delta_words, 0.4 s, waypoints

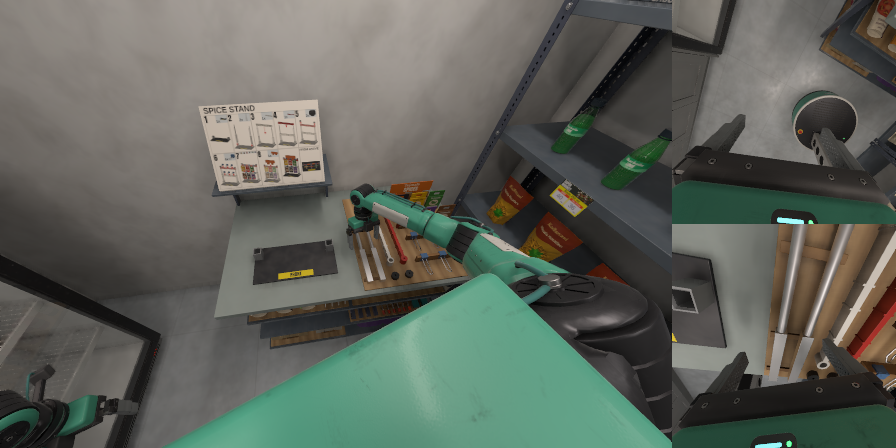R 115 736 551, 9 97 -24, 88 4 47, 110. L -519 665 -7, 0 100 0, 90 0 43, 110. Base. Head -26 49. Camera 1687, 0 75 66, 100 0 0

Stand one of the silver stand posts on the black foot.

R up 29 near 30 tipnear 14 cw 19 tipright 7 L right 0 tipaway 0 B500500500 E501500
